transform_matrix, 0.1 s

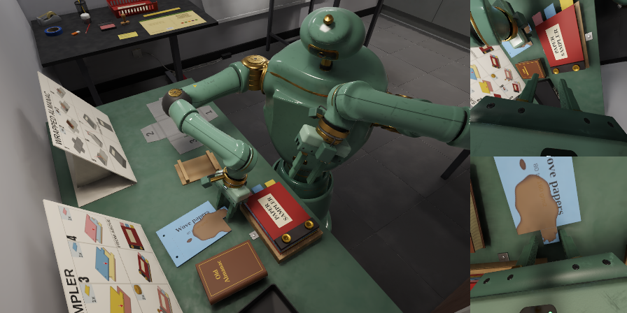R 535 -120 27, 25 -12 -96, -41 -91 1, 44. L 470 70 235, 37 -21 -91, -36 87 -34, 40. Base. Camera 926 138 773, -59 -33 -74, -49 87 0
right matrix: 0.878 -0.412 0.245 0.535 -0.395 -0.911 -0.117 -0.120 0.271 0.006 -0.962 0.027; gripper: 0.044
left matrix: -0.857 -0.363 0.365 0.470 -0.455 0.866 -0.207 0.070 -0.241 -0.344 -0.908 0.235; gripper: 0.040
base: 0.000 0.000 0.000

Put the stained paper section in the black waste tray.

right matrix: 0.880 -0.409 0.241 0.535 -0.393 -0.913 -0.113 -0.120 0.266 0.004 -0.964 0.016
left matrix: -0.857 -0.364 0.365 0.470 -0.455 0.866 -0.207 0.070 -0.240 -0.344 -0.908 0.235
